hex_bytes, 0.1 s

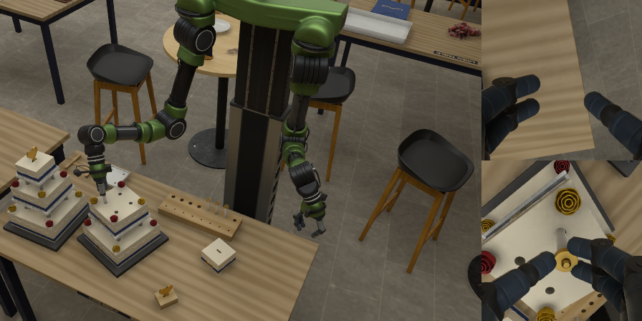R -425 1272 1232, 0 100 9, -31 -9 95, 10, tips 0 -13 144, 12 13 146, -12 14 146. L 335 1261 1079, 0 100 0, 74 0 -68, 38, tips 0 28 145, 12 -27 146, -12 -27 147. Base. Camera 2293, 5 66 75, 100 -7 0

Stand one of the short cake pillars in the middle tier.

8037FA83D800800800FFF800800800800800800800800800800800800800800800B2C800800800800800800800800800800800800
